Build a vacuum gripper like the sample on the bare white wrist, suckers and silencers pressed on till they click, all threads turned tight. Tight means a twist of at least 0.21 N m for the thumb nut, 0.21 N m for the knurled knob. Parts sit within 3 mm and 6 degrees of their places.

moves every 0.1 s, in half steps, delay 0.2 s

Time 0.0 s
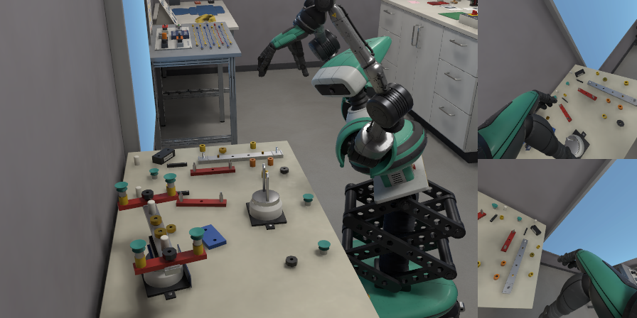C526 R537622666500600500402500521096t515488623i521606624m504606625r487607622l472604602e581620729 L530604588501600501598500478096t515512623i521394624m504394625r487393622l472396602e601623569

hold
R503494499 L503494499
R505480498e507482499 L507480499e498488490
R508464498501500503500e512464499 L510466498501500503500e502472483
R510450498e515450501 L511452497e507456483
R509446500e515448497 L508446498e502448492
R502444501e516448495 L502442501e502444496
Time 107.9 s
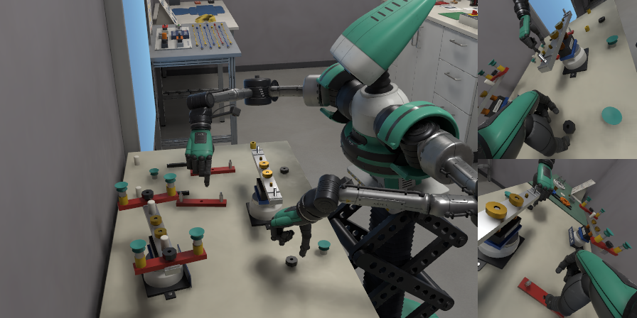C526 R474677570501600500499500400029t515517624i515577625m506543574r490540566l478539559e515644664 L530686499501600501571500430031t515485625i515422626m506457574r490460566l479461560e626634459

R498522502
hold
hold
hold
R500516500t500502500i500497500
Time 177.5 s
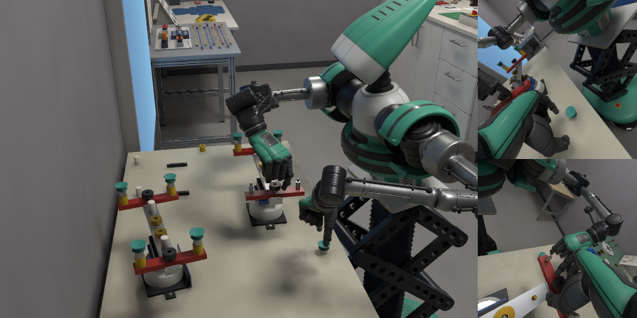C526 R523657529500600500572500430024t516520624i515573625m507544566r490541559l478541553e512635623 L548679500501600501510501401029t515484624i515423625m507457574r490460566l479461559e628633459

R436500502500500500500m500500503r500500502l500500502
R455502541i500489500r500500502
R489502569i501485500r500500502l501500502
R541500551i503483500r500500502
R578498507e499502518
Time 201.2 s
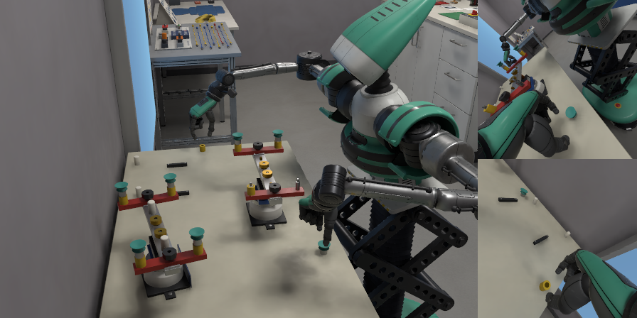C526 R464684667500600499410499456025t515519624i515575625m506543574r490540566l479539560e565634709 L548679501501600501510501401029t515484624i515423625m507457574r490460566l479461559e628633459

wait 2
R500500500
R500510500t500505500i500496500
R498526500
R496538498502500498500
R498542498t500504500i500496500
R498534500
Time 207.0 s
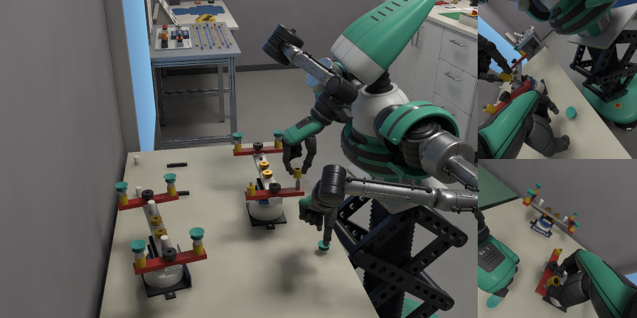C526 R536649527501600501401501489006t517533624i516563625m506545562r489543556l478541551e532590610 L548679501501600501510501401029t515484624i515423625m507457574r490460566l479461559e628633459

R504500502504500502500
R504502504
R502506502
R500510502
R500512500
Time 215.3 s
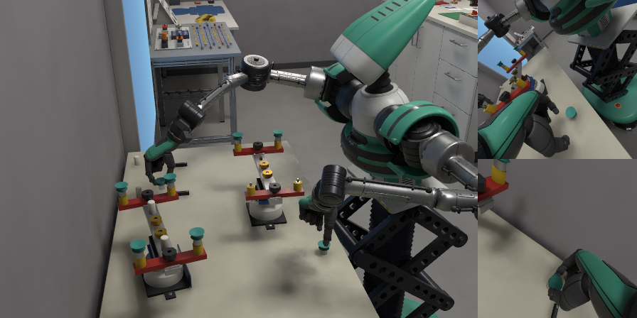C526 R444676568500600499401500490009t515529624i516561625m506544565r490540558l478540553e512619645 L548679501501600501510501401029t515484624i515423625m507457574r490460566l479461559e628633459

R595456452500500500500
R597460450r500501499
R597460450
R595462450e510466471
R595462450e512462463
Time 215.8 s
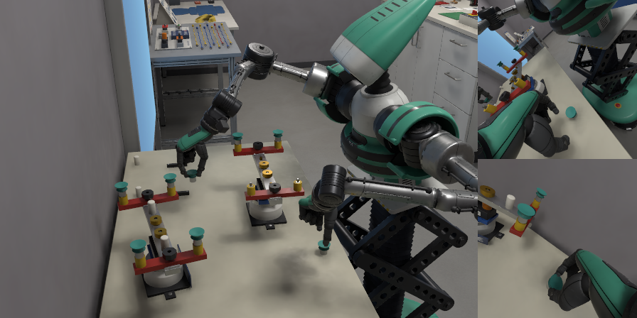C526 R468665557499600499401499490009t515529624i516561625m506545563r490542557l478541551e514610644 L548679501501600501510501401029t515484624i515423625m507457574r490460566l479461559e628633459

R597464450
R597464450
R595464452500500500500
R597466452e519468447
R597466450t506534485r499501499
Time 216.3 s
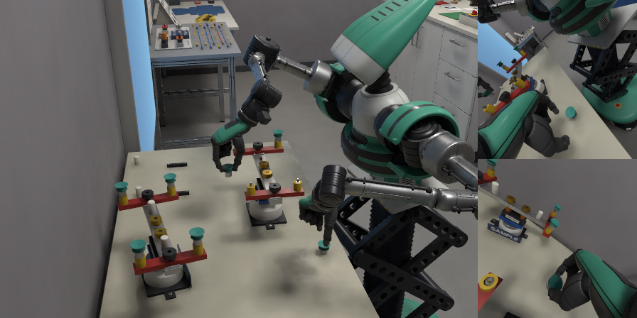C526 R494655546499600499401499490009t515529624i516561625m506545563r490542556l478541551e518602635 L548679501501600501510501401029t515484624i515423625m507457574r490460566l479461559e628633459

R597466450
R595470450
R593472452
R585480457e534478442
R572488465500498500500e541470453
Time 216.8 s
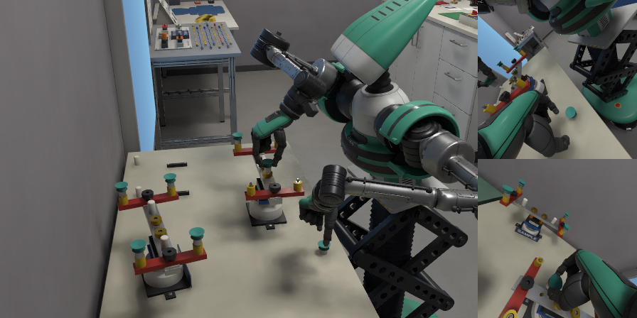C526 R520647534499600499401499490009t516529624i516562625m506545563r490543556l478541551e524595620 L548679501501600501510501401029t515484624i515423625m507457574r490460566l479461559e628633459

R550504475e536472468
R527518488500500500500e519486481
R508516497
R500506500
hold
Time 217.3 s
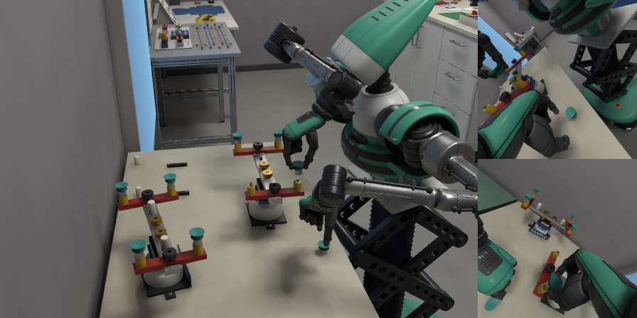C526 R537646527498600500401498490009t517529624i516562625m506545563r489543556l478541551e533589610 L549679501501600501510501401029t515484624i515423625m507457574r490460566l479461559e628633459

hold
hold
R500502502500500502500
R500504504502500504500
R500506502
R500508502
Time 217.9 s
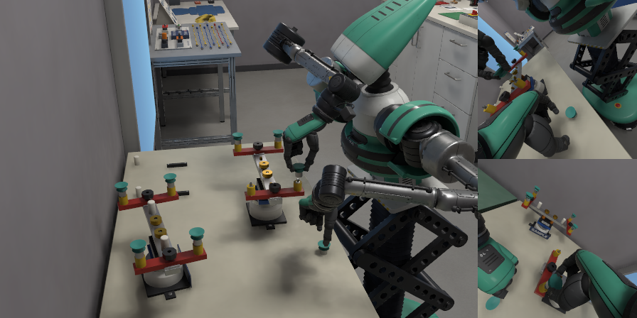C526 R536647527498600500401498490009t517529624i516562625m506545563r489543556l478541551e533589610 L548679501501600501510501401029t515484624i515423625m507457574r490460566l479461559e628633459

R500512500
R500512500
R500512500
R500510500
R500510500
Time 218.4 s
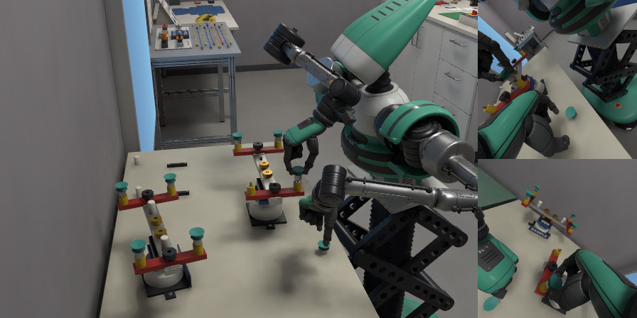C526 R536649527497600501401497490009t517529624i516562625m506545563r489543556l478541551e532590609 L548679501501600501510501401029t515484624i515423625m507457574r490460566l479461559e628633459

R502512500
R502514502
R500518502
R500522500
R500526500
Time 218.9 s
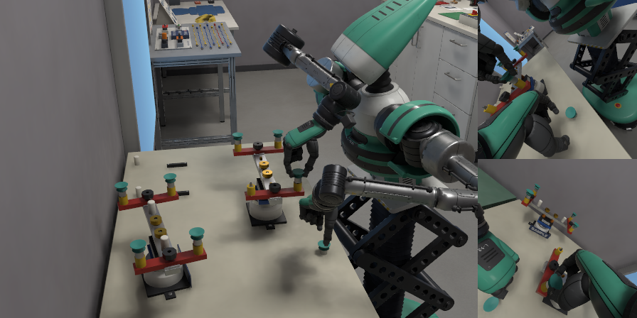C526 R536651527496600500401496490009t517530624i516562625m506545563r489543556l478541551e532590609 L549679501501600501510501401029t515484624i515423625m507457574r490460566l479461559e628633459

R500500500t502533486i506467484
hold
hold
hold
hold
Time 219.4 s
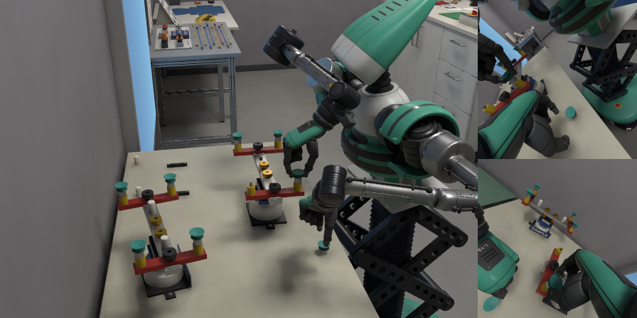C526 R536651527497600500401497490009t516529624i516561625m506545563r489543556l478541551e532591609 L548679501501600501510501401029t515484624i515423625m507457574r490460566l479461559e628633459

hold
R500496502
R500494502
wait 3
Rt502518495i503482494 L505502512500506500500
R500498502t499500500i500499500 L511504523500512500500
Rt500499500i500501500 L514512535500518500500
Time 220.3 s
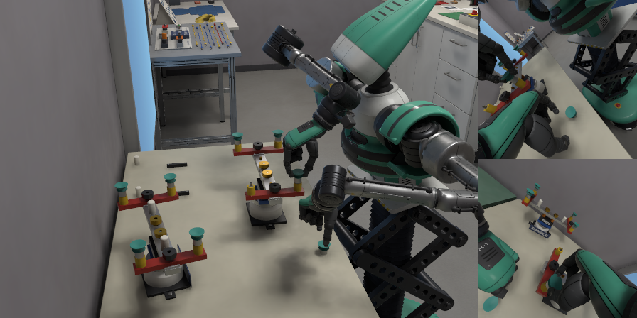C526 R536651527496600501401497490009t516529624i516561625m506545563r489543556l478541551e532591609 L548679500501600501510501401029t515484624i515423625m507457574r490460566l479461559e628633459

Rt500499500i500501500 L515518539500522500500
R502500500t500499499i500501499 L514520535500520500500
Rt500498499i500502499 L508518525500514500500
Rt499493500i499509500m500500502r500499504l500499503 L505510512
Rt499490501i499515500m500500506r500499503
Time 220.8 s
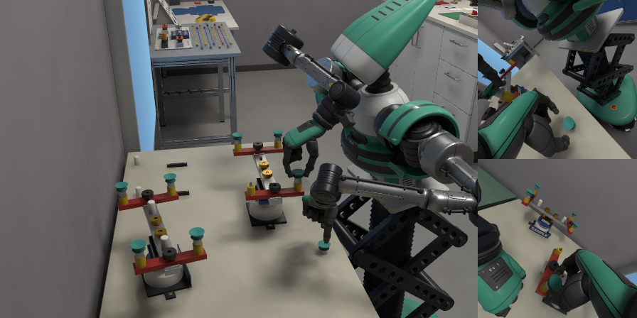C526 R536651527497600500401497490014t516526624i516564625m506545563r489543556l478541551e532591609 L551682508501600501495501400029t515484624i515423625m507457574r490460566l479461559e625634459

Rt499493501i499510501r500498506l501498506
R500496502i500504500m500500506r500499504l501499503
R498478502m500499505
R493460508m500499505r500500502l500500502
R476456525500504500500r500500502
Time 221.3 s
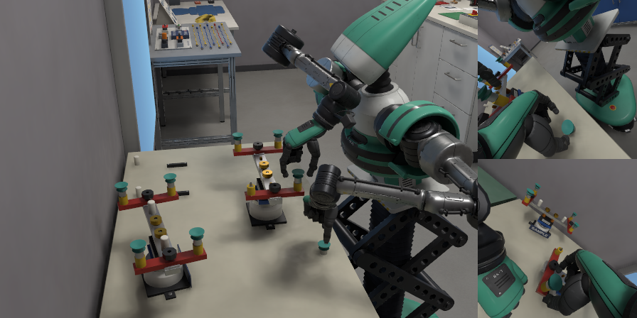C526 R536651527497600500401497490029t515517624i515577626m506544569r490541562l478539556e532591609 L552684510501600501492501400029t515484624i515423625m507457574r490460566l479461559e624635459

R457462543500506500500r500500502
R438480562500508500500r500500502l501500502e482494567 L500500502
R425496575500508498500e477502579
R421508581500510498500e475510583
R419514581500510500500r500500501e477518581
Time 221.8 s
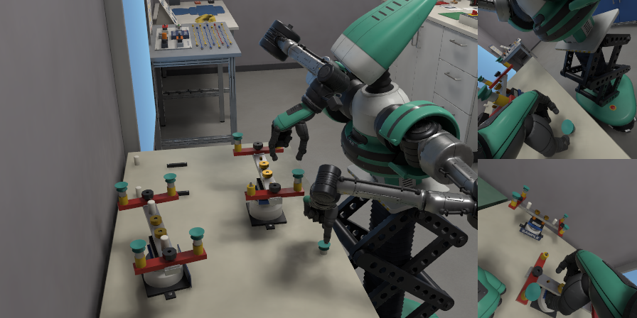C526 R528642535497600500400497493029t515517624i515577625m506543574r490541564l478539558e529589619 L552684510501600501492501400029t515484624i515423625m507457574r490460566l479461559e624635459

R419518581500510500500e481522579
R419520581500510500500e485524575
R421522581502510500500e491522572
R421524581502510500500e496524568
R421524579500510500500e498528566
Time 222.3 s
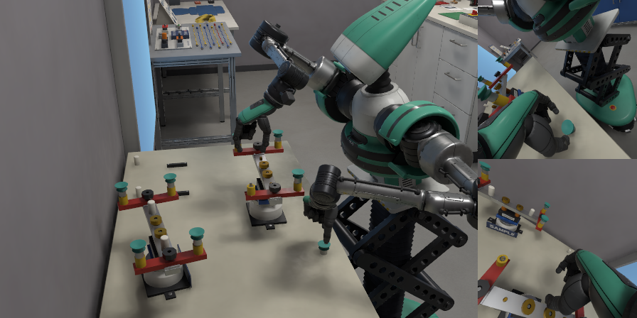C526 R505645555498600500400498502029t515517624i515577625m506543574r490541566l479539559e523593640 L552684510501600501492501400029t515484624i515423625m507457574r490460566l479461559e624635459

R421522579500510500500e500528562
R421524579500510500500e502528558
R421526581500512500500e503528550
R421526579500512500500e505526546
R421526579500510500500
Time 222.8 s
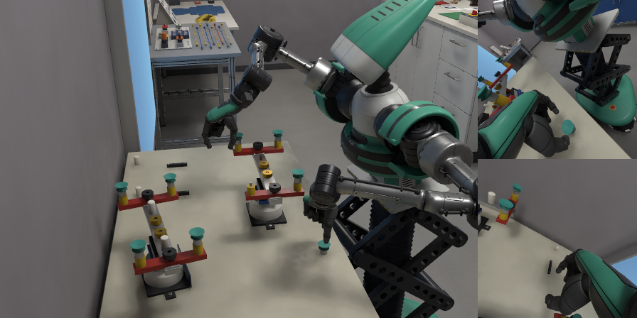C526 R483652574499600500401499511029t515517624i515577625m506543574r490541566l479539559e521600657 L552684510501600501492501400029t515484624i515423625m507457574r490460566l479461559e624635459

R421526579500508500500
R421526579500510502500
R421528579500510502500
R421528579500510500500e503518518
R421528579500510500500
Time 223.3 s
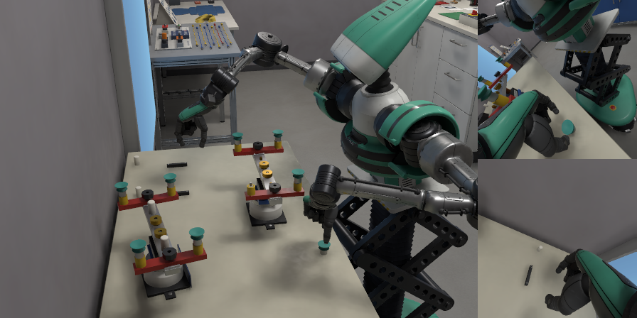C526 R461659594499600500402499520029t515517624i515577625m506543574r490541566l479539559e522608668 L552684510501600501492501400029t515484624i515423625m507457574r490460566l479461559e624635459

R423526579500510502500
R423528579500510502500
R421528579500510500500
R421530577500510500500e487518487
R421530575500510502500
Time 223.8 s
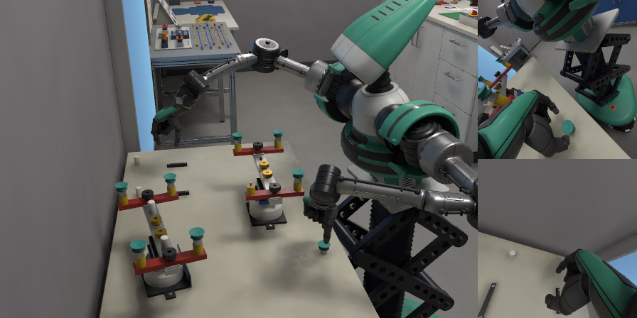C526 R439666614500600500404500528029t515517624i515577625m506543574r490541566l479539559e521614671 L552684510501600501492501400029t515484624i515423625m507457574r490460566l479461559e624635459

R423530575500510502500
R425534573500510502500
R429534568500510502500
R440536556500508502500
R460534535
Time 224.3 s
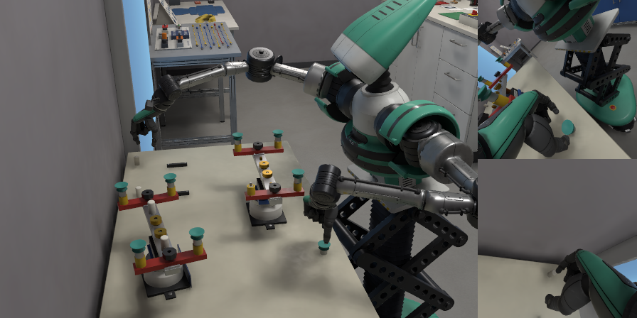C526 R418675633501600500407501537029t515517624i515577625m506543574r490541566l479539559e517621665 L552684510501600501492501400029t515484624i515423625m507457574r490460566l479461559e624635459

R479530517500502502500
R492516503
hold
hold
R500500498
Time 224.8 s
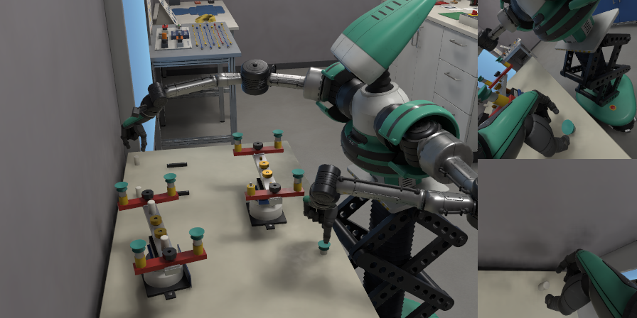C526 R408683642501600500409501540029t515517624i515577625m506543574r490541566l479539559e513628657 L552684510501600501492501400029t515484624i515423625m507457574r490460566l479461559e624635459

hold
hold
R500518498t500505500i500495500
R500536498
R500546500t500505500i500495500
R500540500t500505500i500495500e498510496
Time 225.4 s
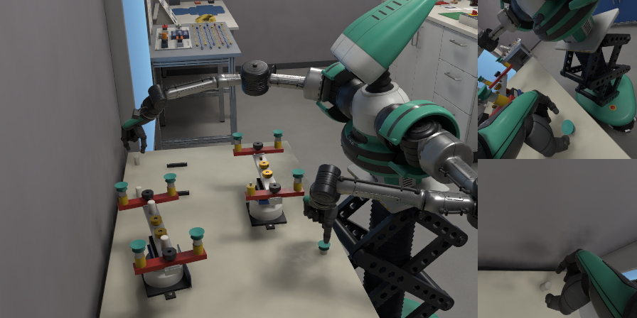C526 R408686641500600500409500540025t515519625i515574625m506543574r490541566l479539559e513629657 L552684510501600501492501400029t515484624i515423625m507457574r490460566l479461559e624635459

R502528500t500504500i500495500
R500512500t500504500i500495500
Rt500505500i500495500
Rt500505500i500495500
Rt500505500i500495500
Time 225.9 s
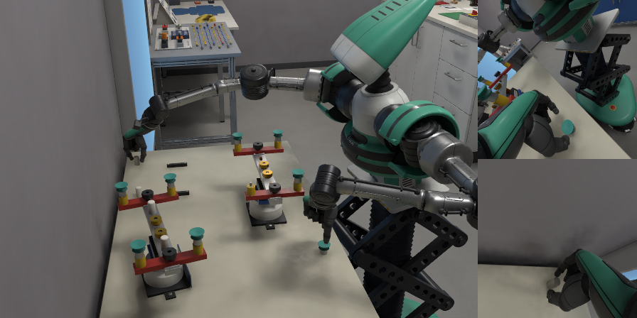C526 R408693641500600499409500541015t515525625i515567625m506543574r490541566l479539559e512632656 L552684510501600501492501400029t515484624i515423625m507457574r490460566l479461559e624635459

R502500500t499505500i500495500
Rt500505500i501495500
Rt500503500i500499500
Rt501512496i502487496m500500499r500500499l500500499
Rt502525490i504475489m500500497r500500497l500500497
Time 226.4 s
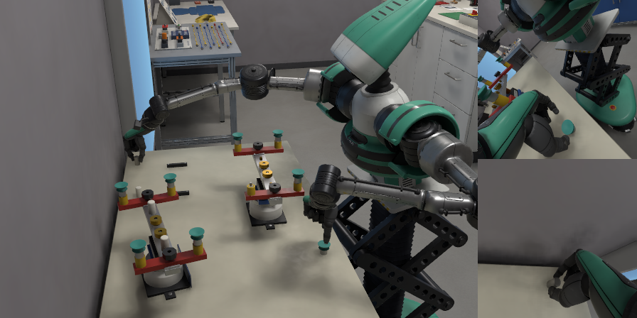C526 R408693641500600500409500540006t515532625i516562626m506543574r490541566l479539559e512632656 L552684510501600501492501400029t515484624i515423625m507457574r490460566l479461559e624635459

R500496500t504533484i507467482
R500478500i505467482m500500497r500500497l501501497
R502456498t507532485i503467482m500500497r500500497l501501498
R515430489t509526490i504474488m500500497l501501498
R531416478t509518494i503482493m500500497r500500497l500500498
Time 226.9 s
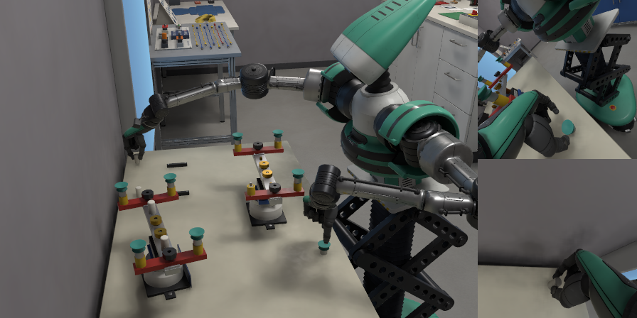C526 R408691641500600499409500541002t511534624i517559625m506543571r490541562l479540556e512631656 L552684510501600501492501400029t515484624i515423625m507457574r490460566l479461559e624635459

R550414465t508518494i502483494m500500497l500500498
R567424454t506522492i503480492m500500497r500501497l500500498e529448546
R578434447t504525490i504476490m500500497r500501497l500501498e531452544
R584440443t502527489i505473488m500500497l500501498e532458536
R586444441t502530487i506470485m500501498r500501498
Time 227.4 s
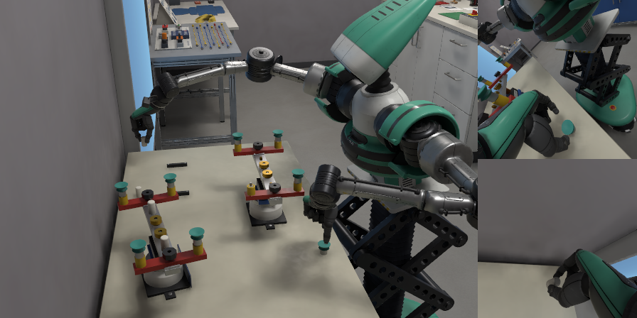C526 R420671634499600500409499541004t518534624i515560625m507544566r490541558l479540553e517620666 L552684510501600501492501400029t515484624i515423625m507457574r490460566l479461559e624635459

R588450442500500498500t502533485i507467483m500501498l500501499
R588452440r500501499
R588454440
R588454438500500498500t502533484e514470501
R590456438
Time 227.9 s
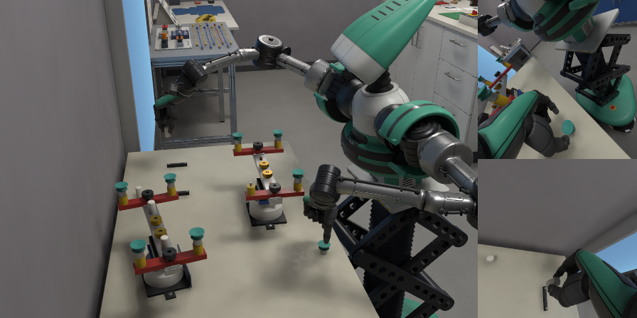C526 R443657620499600500409499541004t518534624i516560625m507545563r490542556l478542551e524612674 L552684510501600501492501400029t515484624i515423625m507457574r490460566l479461559e624635459

R592458438
R592460438500500498500
R590462436
R590462436e502466474
R592464436t501532485i507466482e504460468
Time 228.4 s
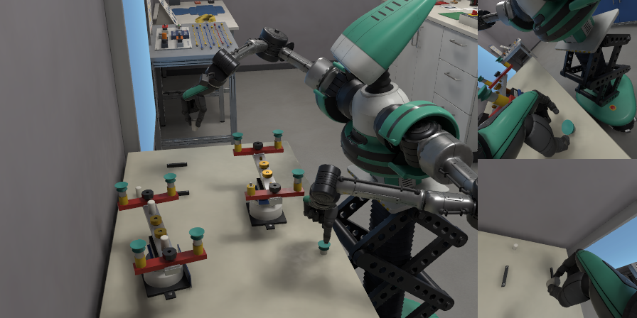C526 R467646605498600500409498541003t518534624i516560625m507545563r490542556l478542551e527605674 L552684510501600501492501400029t515484624i515423625m507457574r490460566l479461559e624635459

R594466436500500500500e502460462
R594470434e501462458
R594474434e503458450
R594484434e514448445
R594496436502500498500e514450441
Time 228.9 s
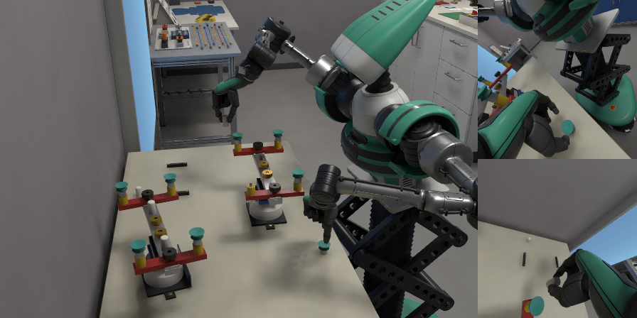C526 R492638590497600501409497541003t517534624i516560625m507545563r490542556l478542551e528595666 L552684510501600501492501400029t515484624i515423625m507457574r490460566l479461559e624635459

R582520443e504468444
R565548454e493488451
R540570471e484504463
R521578487e480514475
R508566497e483514487
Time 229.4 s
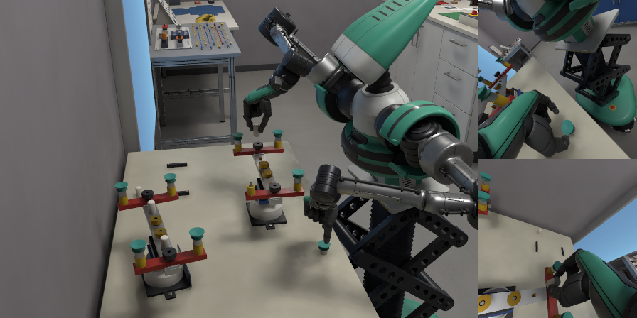C526 R513643577497600502409497541003t517534624i516560625m507545563r490542556l478542551e530586652 L552684510501600501492501400029t515484624i515423625m507457574r490460566l479461559e624635459

R502548500
R502524500t500532485
hold
R500500500
hold
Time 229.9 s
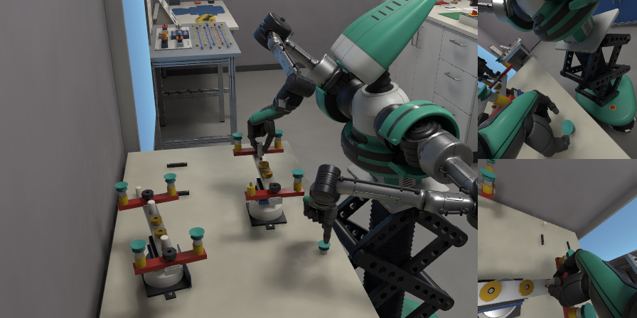C526 R515656577498600502409498541003t516534624i516560625m507545563r490542556l478542551e527589648 L552684510501600501492501400029t515484624i515423625m507457574r490460566l479461559e624635459

R500500500
R500504498502500502500
R502508498504500504500
R502510498t506532485
R500512500t508529487i506468483r500501500
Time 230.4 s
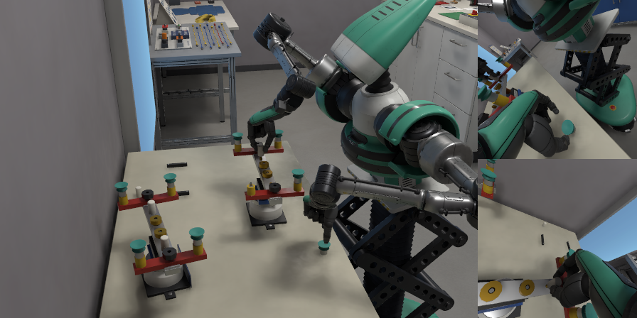C526 R515656576497600502409497541003t512535624i516560625m507545563r490542556l478542551e527589647 L552684510501600501492501400029t515484624i515423625m507457574r490460566l479461559e624635459

R500512500t509521492i504475489m500501499r500501499
R500514500500500500500t510520493i504477490
R500518500t510524491i504474488
R498522500t511528488i506471486r499500500
R498500500500500500500t509533485i507467483m500499501
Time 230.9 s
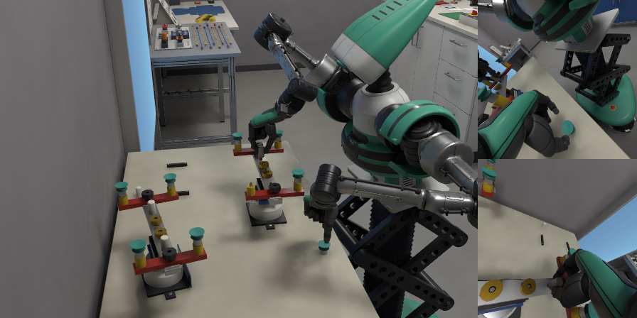C526 R515658576495600503409495541004t510534623i516559625m507546562r490543555l478542551e526589646 L552684510501600501492501400029t515484624i515423625m507457574r490460566l479461559e624635459

hold
hold
hold
hold
hold
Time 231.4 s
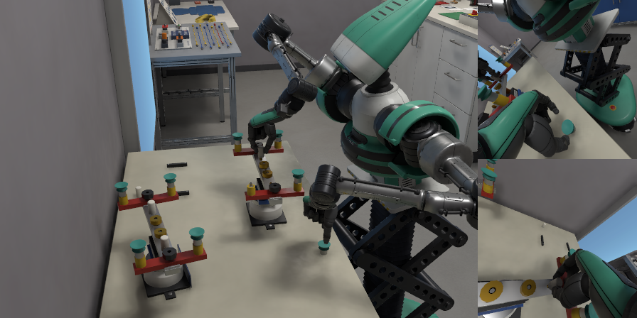C526 R515657576495600503409494541003t509534623i516559625m507545563r489543555l478542551e526589646 L552684510501600501492501400029t515484624i515423625m507457574r490460566l479461559e624635459

R500498500500500498500
R500494500
Rt510530487i506471486
Rt509523492i504478491m500501499
Rt508516496i502485495
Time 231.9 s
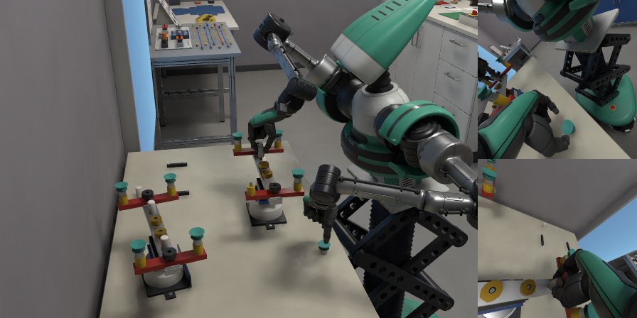C526 R515657576496600503409495541003t509534623i516559625m507545563r489543555l478542551e526589646 L552684510501600501492501400029t515484624i515423625m507457574r490460566l479461559e624635459

Rt507516495
hold
Rt504516495i503484494m500500501
hold
R502502500t502516495
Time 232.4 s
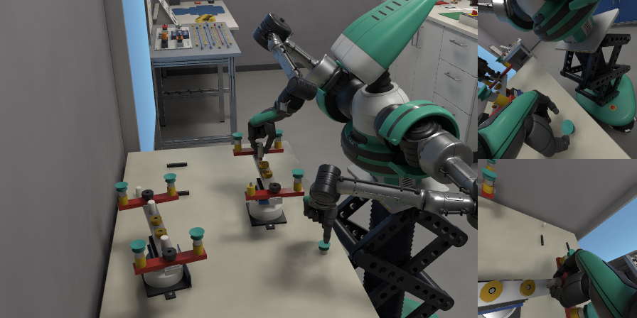C526 R515657576496600503409495541005t513533624i515560626m507546562r489543555l478542551e526589646 L552684510501600501492501400029t515484624i515423625m507457574r490460566l479461559e624635459

R500506500
R498508500
R496506502
R496504500
R498502498
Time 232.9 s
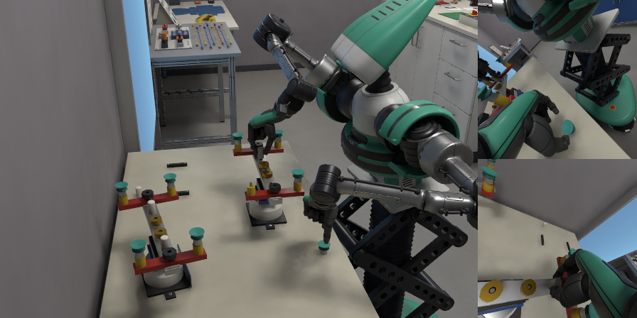C526 R514658576496600503409495541005t512533624i516560626m507546562r489543555l478542551e526589646 L552684510501600501492501400029t515484624i515423625m507457574r490460566l479461559e624635459

R500500496t503520493i503481492
R502500496t503523491i503478490
R504500498t503516495i502484494
R506500500t505516495
R508498503
